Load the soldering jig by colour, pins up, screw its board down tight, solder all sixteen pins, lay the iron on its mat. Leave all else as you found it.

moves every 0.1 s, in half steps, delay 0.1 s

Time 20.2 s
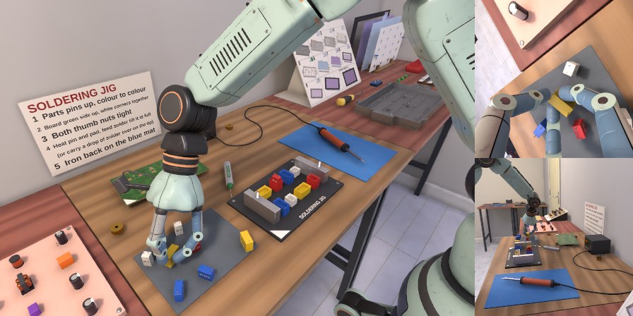C534 R470603330483588456533547582014t500487646i514508646m486507646e549495345

R527444528500512500500
R547444544500518500500
R561460558500518500500
R569482567500516500500
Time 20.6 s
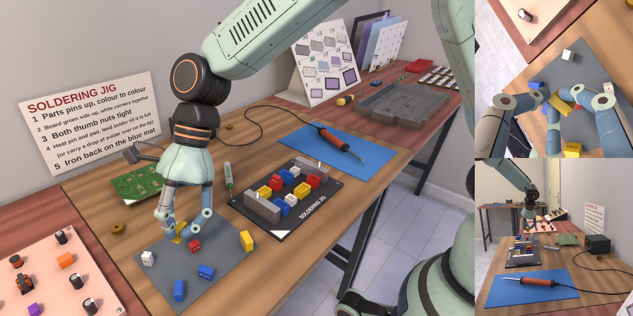C534 R476591335479588458540547579014t500487646i514508646m486507646e559488345

R572496572500516498500
R574500574500518498500
R574500574500518500500
R574500572502518500500
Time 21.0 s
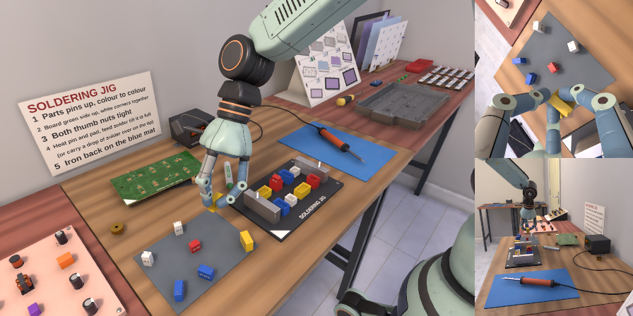C534 R491588351473588461550547573014t500487646i514508646m486507646e571482346

R574504572502516498500
R571508568500514498500
R562520560500514498500
R549532546502514498500
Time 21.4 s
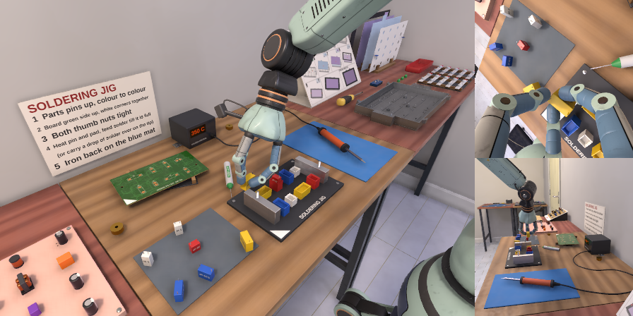C534 R507589366468588464558548566014t500487646i514508646m486507646e579480346

R527534526502508498500
R510526510
R500514502
hold
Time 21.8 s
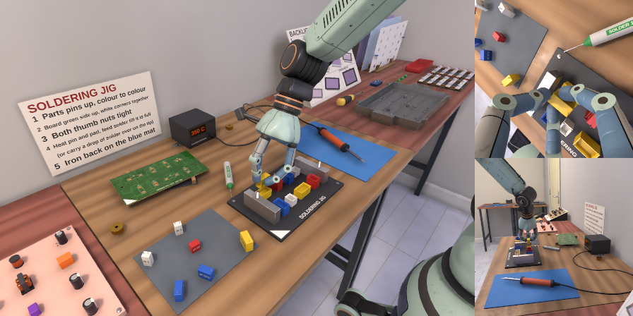C534 R513595373467588466563547562014t500487646i514508646m486507646e578481348

hold
R500500500
R500502500502500500500
R500510500505500495500
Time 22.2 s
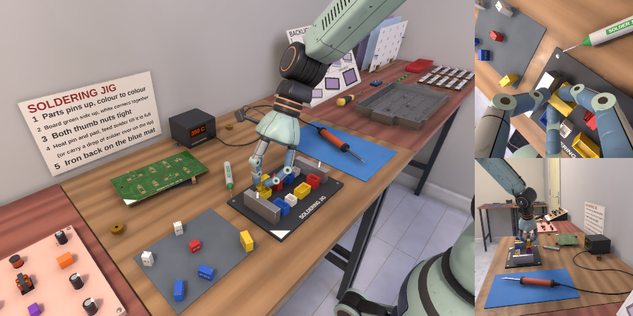C534 R513596373467588467563547562014t500487646i514508646m486507646e578481348

R500516498507500493500
R500518500505500495500
R500516500
R500512500
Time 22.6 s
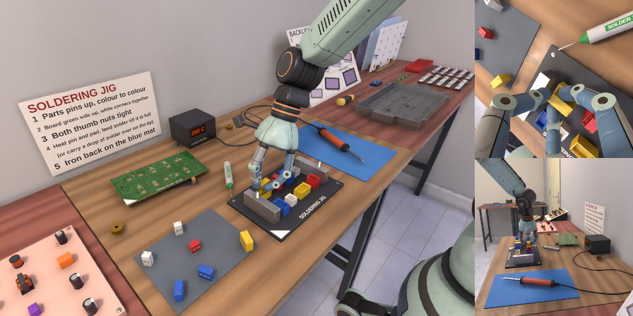C534 R513599373470591470564542564014t500487646i514508646m486507646e577481349

R500510500
hold
hold
hold
